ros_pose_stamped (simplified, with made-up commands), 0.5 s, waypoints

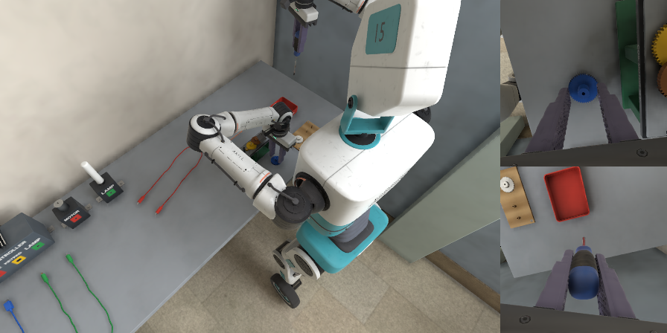R 560 -281 299, -1 -1 -100, 97 -26 0, 29. L 338 6 36, 0 0 -100, 99 12 0, 37. Base. Camera -112 483 1006, 42 -32 -85, -62 -78 -2
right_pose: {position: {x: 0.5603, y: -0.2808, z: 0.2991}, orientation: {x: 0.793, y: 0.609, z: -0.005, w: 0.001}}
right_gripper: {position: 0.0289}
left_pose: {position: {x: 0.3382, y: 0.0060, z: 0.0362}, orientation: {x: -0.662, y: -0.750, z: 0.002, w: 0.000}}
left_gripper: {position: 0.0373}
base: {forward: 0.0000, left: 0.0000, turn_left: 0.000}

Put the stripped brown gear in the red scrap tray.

right_pose: {position: {x: 0.5597, y: -0.2806, z: 0.3000}, orientation: {x: 0.789, y: 0.615, z: -0.004, w: 0.001}}
right_gripper: {position: 0.0000}
left_pose: {position: {x: 0.3484, y: 0.0105, z: 0.1341}, orientation: {x: -0.665, y: -0.747, z: -0.001, w: -0.001}}
base: {forward: -0.0004, left: -0.0001, turn_left: 0.000}
